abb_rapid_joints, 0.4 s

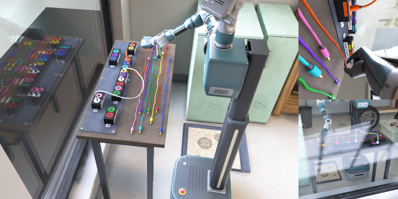R joints 34 84 -67 96 5 -42 45, 486 -585 46, 10 -72 -69, 99 10 3, 0, tips 14 36 124, 16 59 126, 6 44 64, -10 42 56, -21 41 51. Torso joints 740. Base. Camera 196 1061 1120, 12 -72 -69, -99 -16 0
MoveAbsJ [33.9,84.5,-66.8,95.8,4.6,-42.2,45.2], vmax, fine, tool0;
g_MoveTo 0.4;
Set_thumb [14.3,36.0,123.9];
Set_index [16.5,58.6,126.0];
Set_middle [6.3,44.2,63.5];
Set_ring [-9.9,41.8,56.5];
Set_little [-21.5,40.7,51.5];
Set_torso [740.2];
Set_base [0.0,0.0,0.0];

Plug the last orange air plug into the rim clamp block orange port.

MoveAbsJ [42.3,89.9,-59.7,93.8,48.3,-42.5,25.4], vmax, fine, tool0;
g_MoveTo 0.0;
Set_thumb [16.0,48.5,119.9];
Set_index [18.7,43.5,120.9];
Set_middle [6.3,45.1,62.8];
Set_ring [-10.1,42.9,55.4];
Set_little [-21.1,40.8,51.4];
